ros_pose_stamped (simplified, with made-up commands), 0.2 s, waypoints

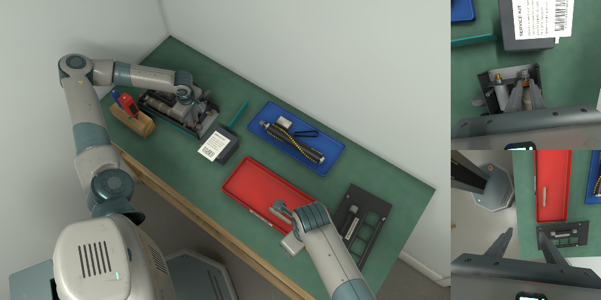R 504 -37 266, 0 0 -100, 94 33 0, 72. L 370 600 64, 0 0 -100, -81 -58 0, 19. Base. Camera 303 -175 1297, 10 43 -89, 93 -36 -7
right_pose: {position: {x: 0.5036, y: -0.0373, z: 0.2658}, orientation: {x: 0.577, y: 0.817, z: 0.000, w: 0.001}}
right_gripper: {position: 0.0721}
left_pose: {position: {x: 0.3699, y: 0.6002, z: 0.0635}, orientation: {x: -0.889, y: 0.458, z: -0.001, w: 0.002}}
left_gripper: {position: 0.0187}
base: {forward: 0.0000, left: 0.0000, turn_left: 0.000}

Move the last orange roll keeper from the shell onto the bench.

right_pose: {position: {x: 0.5037, y: -0.0374, z: 0.2657}, orientation: {x: 0.577, y: 0.817, z: 0.000, w: 0.001}}
left_pose: {position: {x: 0.3699, y: 0.6007, z: 0.0783}, orientation: {x: -0.889, y: 0.458, z: -0.001, w: 0.002}}
left_gripper: {position: 0.0000}
base: {forward: 0.0000, left: -0.0001, turn_left: 0.000}
